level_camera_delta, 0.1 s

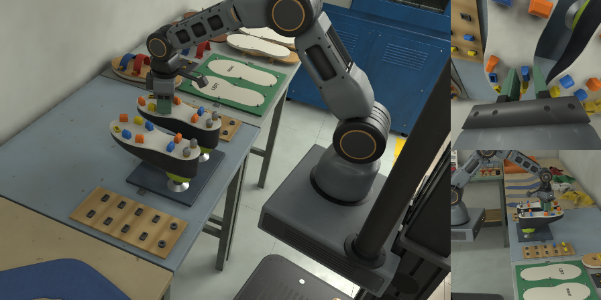R -99 658 934, 0 100 0, 4 0 -100, 26. Base. Camera 830, 7 65 76, 99 -10 0

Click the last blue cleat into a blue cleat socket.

R501483503500498500500 B500500500
